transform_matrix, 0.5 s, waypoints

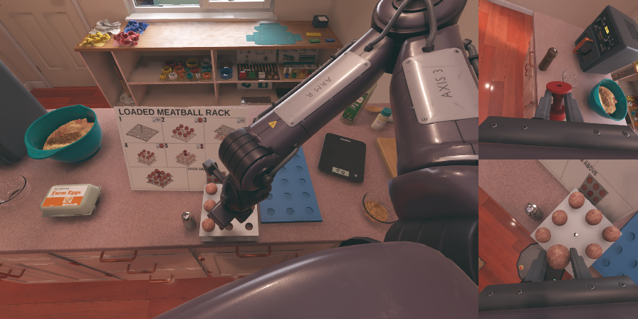R 345 -86 165, 27 13 -96, 44 -90 0, 38. L 481 506 346, 61 42 -67, 77 -51 38, 21. Base. Head -23 53. Camera 123 -27 692, 55 -24 -80, -40 -92 0
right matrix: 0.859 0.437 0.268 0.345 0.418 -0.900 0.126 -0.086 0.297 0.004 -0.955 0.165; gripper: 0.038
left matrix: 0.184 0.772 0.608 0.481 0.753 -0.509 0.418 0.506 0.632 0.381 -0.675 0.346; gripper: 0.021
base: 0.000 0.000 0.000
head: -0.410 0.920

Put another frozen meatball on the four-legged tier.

right matrix: 0.858 0.437 0.270 0.341 0.417 -0.899 0.130 -0.090 0.300 0.001 -0.954 0.128; gripper: 0.034
left matrix: 0.184 0.772 0.609 0.481 0.752 -0.509 0.418 0.505 0.633 0.381 -0.674 0.346; gripper: 0.009
